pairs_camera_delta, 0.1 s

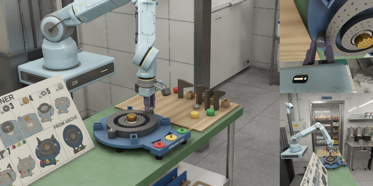R 29 54 1676, 4 93 37, -53 33 -78, 26. Base. Camera 746, -4 -93 -37

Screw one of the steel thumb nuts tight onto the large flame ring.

position x=-3 y=+0 z=+4 rotation rx=+1.2 ry=+20.3 rz=+8.4 grip=-26 | base forward=+0 left=+0 turn_left=+0.0
